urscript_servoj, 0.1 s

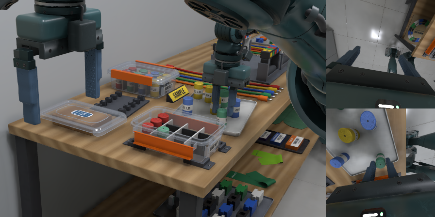R joints 105 49 -117 119 -88 71 -23, 389 -195 805, 0 1 -100, -100 0 0, 29. L joints -19 119 28 104 118 -89 26, 397 380 1000, 0 0 -100, 0 -100 0, 110. Torso joints 282. Base. Camera 3 802 1213, 46 -81 -36, -86 -50 4
servoj([1.8382, 0.8629, -2.0403, 2.0785, -1.5371, 1.2476, -0.4051]) # right
rq_move(187) # right
servoj([-0.3282, 2.0837, 0.4875, 1.8149, 2.0657, -1.5569, 0.4498]) # left
rq_move(0) # left
set_torso([0.282])
set_base([0.000, 0.000, 0.0000])

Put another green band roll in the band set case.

rq_move(205) # right
